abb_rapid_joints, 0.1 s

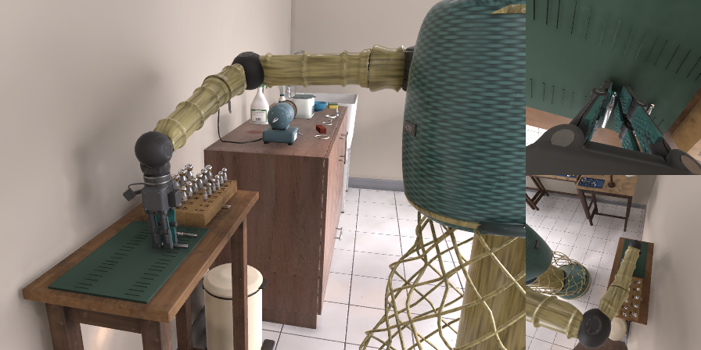R joints 89 28 72 90 92 72 78, 785 -47 25, -4 2 -100, -29 -96 0, 17. Torso joints 694. Camera 631 942 510, -9 -95 -31, -100 9 0
MoveAbsJ [89.4,28.0,72.3,89.7,91.8,72.2,77.9], vmax, fine, tool0;
g_MoveTo 17.2;
Set_torso [693.9];

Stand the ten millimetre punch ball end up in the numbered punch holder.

MoveAbsJ [89.3,28.1,72.3,89.7,91.8,72.2,77.8], vmax, fine, tool0;
g_MoveTo 0.1;
